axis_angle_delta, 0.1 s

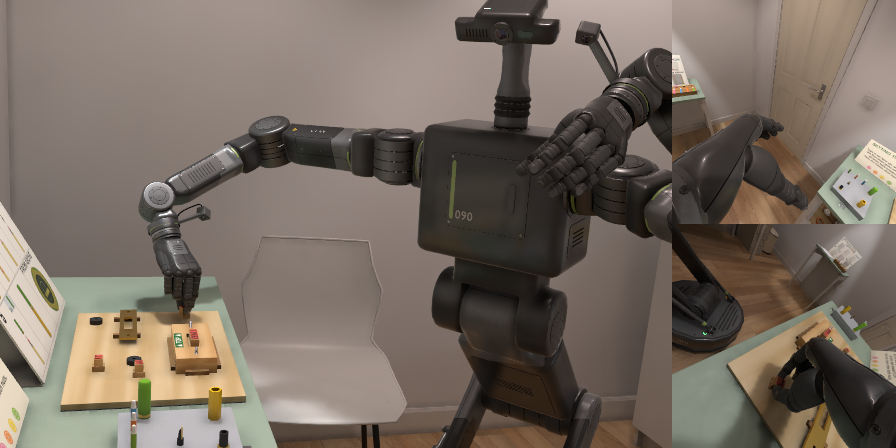R 309 -529 819, 0 0 -100, 26 96 0, 3, tips 15 32 124, 16 57 125, 7 43 73, -10 40 65, -21 39 59. L 467 225 1211, 43 -60 -68, -86 -50 -10, 96, tips 15 12 123, 21 -106 124, 4 -106 125, -13 -107 122, -28 -104 102. Camera 1345 562 1320, -80 -56 -21, -59 81 7

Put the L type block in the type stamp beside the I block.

right position: 0.0 0.0 0.1; gripper: 0.0; thumb: 0.1 1.0 -0.2; index: 0.1 -0.8 -0.3; middle: 0.0 0.0 -0.2; ring: 0.0 0.0 -0.2; little: 0.0 0.0 -0.2
left position: 0.0 0.0 0.0; rotation: -0.83 -0.27 -0.49 0.1
